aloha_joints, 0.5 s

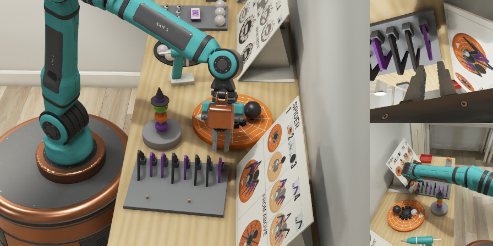R joints 21 6 102 -36 62 82, 666 -358 912, 2 -56 -83, 100 3 0, 21. Camera 798 -1572 2042, -14 75 -65, 99 16 -3
[0.371, 0.104, 1.781, -0.622, 1.087, 1.422, 0.19]

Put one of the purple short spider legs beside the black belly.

[0.389, 0.129, 1.823, -0.643, 1.024, 1.452, 0.19]
